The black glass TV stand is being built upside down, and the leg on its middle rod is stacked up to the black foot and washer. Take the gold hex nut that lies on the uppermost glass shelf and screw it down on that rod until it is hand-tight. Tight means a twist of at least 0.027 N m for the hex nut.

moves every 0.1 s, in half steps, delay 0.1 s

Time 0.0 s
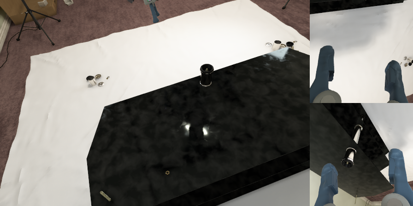C550 R488611459520596480502520598072e520523486 L585610482470592473405472510072e617512533

hold
B500498502
B499494509
B497487518
B496480527
B495474535
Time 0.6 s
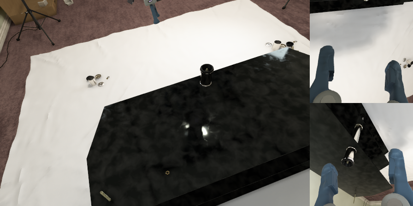C550 R489611456521596481498520598072e519523485 L584610483471592472404472506072e615512535

B494468544
B493462552
B493457559
B492452565
B492448570
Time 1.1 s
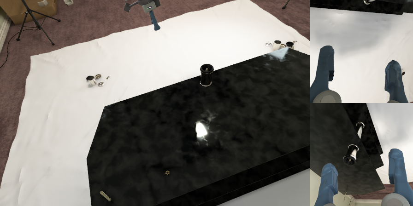C550 R488611443524596485481519596072e514523476 L577610486477591467405472489072e599512542

B492444575
B492442579
B491440582
B491438584
B491437585
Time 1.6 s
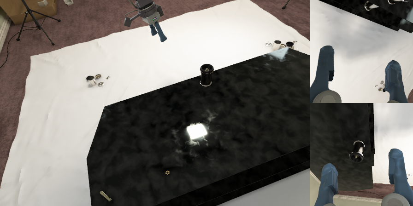C550 R492611421527596493454519587072e507523461 L565610487487591462412472463072e572512548

B492438585
B492439583
B491440581
B491442578
B492446574
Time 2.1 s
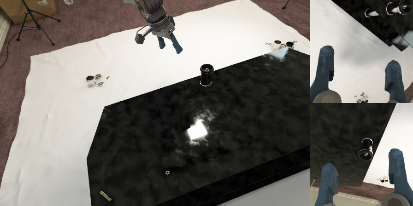C550 R503611400528596501430519569072e505523443 L553610485499591460427472438072e541512545

B493449569
B493454564
B493458557
B493464550
B494469542
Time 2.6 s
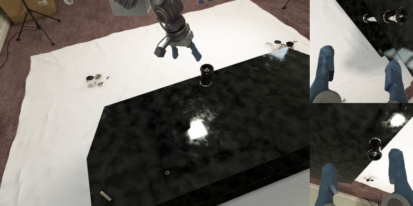C550 R515611387527596507416519551072e508523429 L544610481508591460444472422072e517512536

B495476534
B497482525
B498489516
B499495507
hold
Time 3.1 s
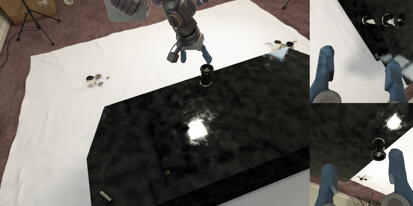C550 R522611382526596510411520542072e511523422 L541610479512591462452472417072e507512530

hold
R496508489499500503500
R490520474495500504500
R477538449490500508500
R467556429485500512500
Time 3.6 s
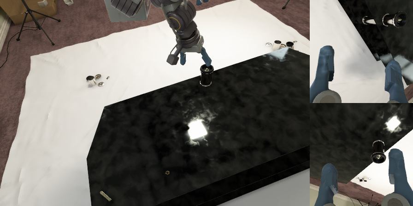C550 R521613380525597509411519542072e511524421 L541610480512592462452472417072e507512530

R459568413481502516500
R455574404479502517500
R454576402479502517500
R454576400479500517500e526572431
R454576400480500519500
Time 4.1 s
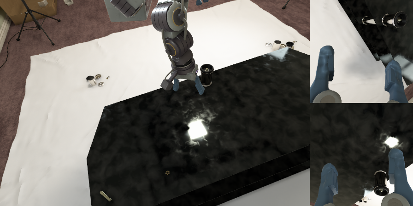C550 R512627361514599496410514541072e517533407 L541610479512591462452472417072e507512530

R454576400478500520500
R454576402477502518500
R454576402477500518500
R454576402479500517500
R456578401479500517500
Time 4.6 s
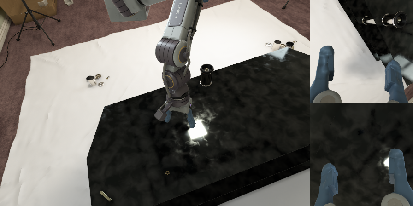C550 R503644340500598482408507539072e520550393 L541610479512591462452472417072e507512530

R456578401479502517500
R457576403477502518500e480594454
R459572413478500515500e479590463
R465564423482500514500e475582469
R473548444487500510500 Le502498499
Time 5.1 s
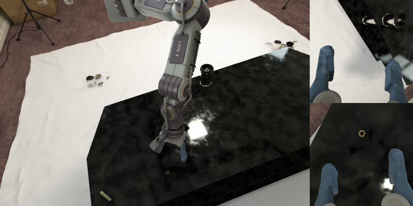C550 R494660320488594468408501539072e516569382 L541610479512591462452472417072e507512530

R483534464490500506500
R493520481
hold
hold
hold
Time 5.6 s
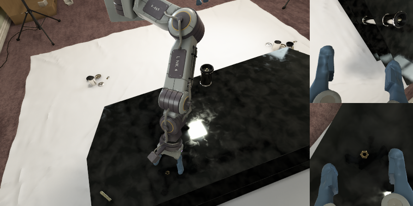C550 R491666314484592463408500539072e513578379 L541610480512592462452472417072e507512530

hold
hold
R502500499
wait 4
R500500500500494500460
R499502498500488500460
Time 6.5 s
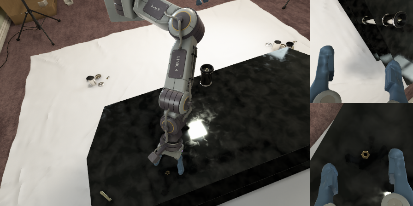C550 R491666314484591463408500539072e513578379 L541610479512592462452472417072e507512530

R499502498500476500460
R497504499501466502460
R497504499500458500461
R499506498500454500500
R499506498500452500500
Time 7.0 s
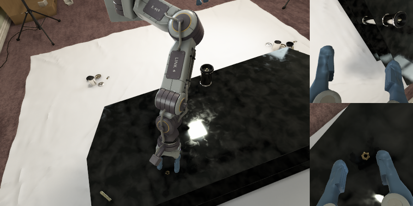C550 R491667313492591460402500519037e513579379 L541610479512592462452472417072e507512530

R499506498500450500500
R499506498500450500500
R500506500502452499500
R500506500502452499500
R502506499500452500500
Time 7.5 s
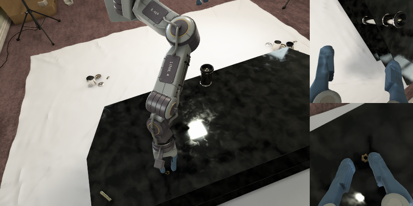C550 R491668313506592461402499483020e510582377 L541610479512592462452472417072e507512530

R502506499500452500500
R500506500500452500500
R501508502502452499500
R500508500502452499500
R503508501502450499500e470528488
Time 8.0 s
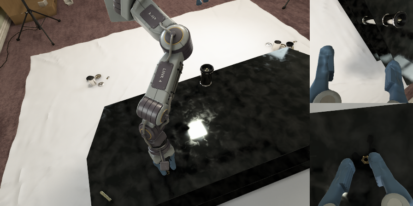C550 R491669313520592466414499449020e506586374 L541610479512592462452472417072e507512530

R501506502500452500500
R501506502500456500500
R501506502500462500500
R503504501500470500500
R501502502500480500500
